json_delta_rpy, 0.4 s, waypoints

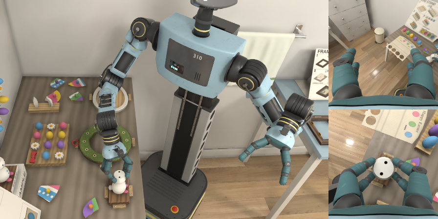R 506 -25 117, 29 48 -83, 87 -49 2, 33, tips 20 -23 129, 19 26 131, -19 26 131, -19 -25 130. L 393 410 401, 82 -6 -57, -7 -100 1, 112, tips 19 66 131, 19 -66 131, -19 -66 131, -19 66 131. Base. Camera 1049 361 1110, -66 -30 -69, -51 85 12

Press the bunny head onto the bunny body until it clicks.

{"right": {"position": {"x": 1.0, "y": 0.0, "z": 35.0}, "rotation": {"roll": -1.1, "pitch": 0.2, "yaw": 2.8}, "grip": 0.52, "thumb": {"thumb_x": -1.0, "thumb_y": -13.9, "thumb_z": 0.9}, "index": {"index_x": 0.0, "index_y": 11.6, "index_z": 0.1}, "middle": {"middle_x": 0.0, "middle_y": 10.9, "middle_z": 0.0}, "ring": {"ring_x": 0.0, "ring_y": -12.7, "ring_z": 0.1}}, "left": {"position": {"x": 1.7, "y": -0.2, "z": -0.1}, "rotation": {"roll": 0.1, "pitch": 0.0, "yaw": 0.0}}}
